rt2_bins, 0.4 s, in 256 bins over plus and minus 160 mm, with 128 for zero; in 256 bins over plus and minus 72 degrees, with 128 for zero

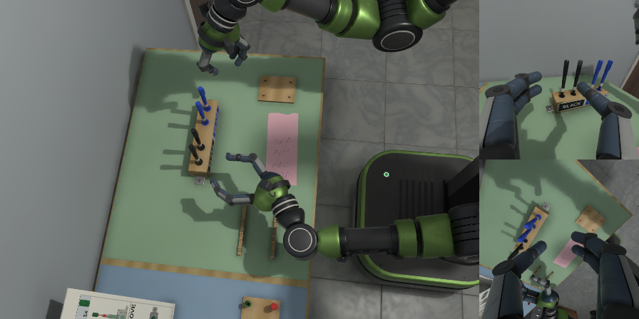R 664 -104 223, 0 0 -100, -77 -64 0, 38, tips 0 -28 146, 12 27 147, -12 27 147. L 644 128 139, 94 -34 -3, -34 -94 0, 54, tips 0 37 146, 12 -35 147, -12 -34 147. Base. Camera 481 443 1145, 12 -32 -94, -99 -12 -9

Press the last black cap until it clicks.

0 67 96 117 128 128 128 114 128 123 128 128 133 128 128 133 128 117 137 140 128 128 128 114 128 128 128 128 128 128 128 128 128 128 128 128
